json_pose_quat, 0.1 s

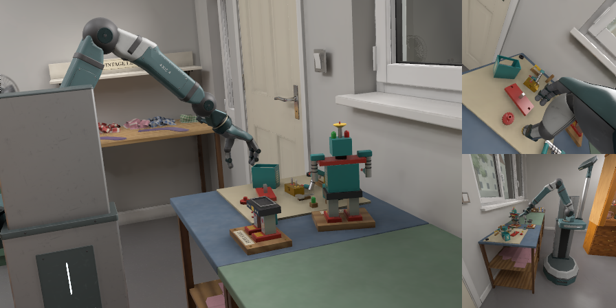R 163 -554 154, 7 0 -100, 6 -100 0, 55, tips 15 12 124, 24 82 125, 6 81 125. Base. Camera -1421 -76 557, 94 -26 -22, -29 -95 -8
{"arm": {"position": [0.163, -0.554, 0.154], "rotation": [0.001, 0.999, 0.029, 0.035], "gripper": 0.055, "thumb": [0.015, 0.012, 0.124], "index": [0.024, 0.082, 0.125], "middle": [0.006, 0.081, 0.125]}, "base": [0.000, 0.000, 0.000]}

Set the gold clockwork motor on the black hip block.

{"arm": {"position": [0.166, -0.567, 0.150], "rotation": [0.001, 0.999, 0.029, 0.034], "thumb": [0.015, 0.011, 0.124], "middle": [0.006, 0.082, 0.125]}}
